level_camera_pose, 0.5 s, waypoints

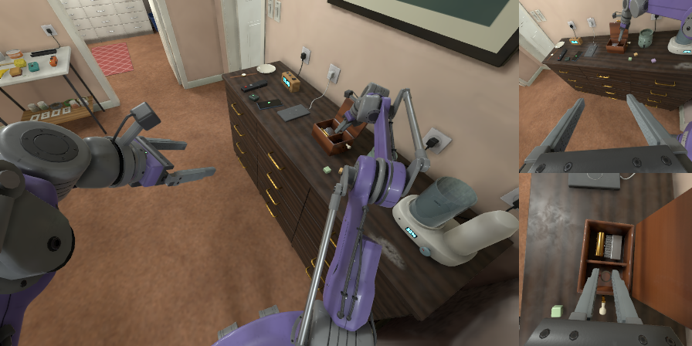R 369 613 734, -11 93 36, 93 -4 37, 24. L -136 321 293, 39 66 64, 75 18 -64, 80. Camera 727, 0 79 62, 100 0 0
R592653433489593536593496537024 L466580323539566564575518436080

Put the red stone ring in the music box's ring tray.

R592662433488593536592497538000
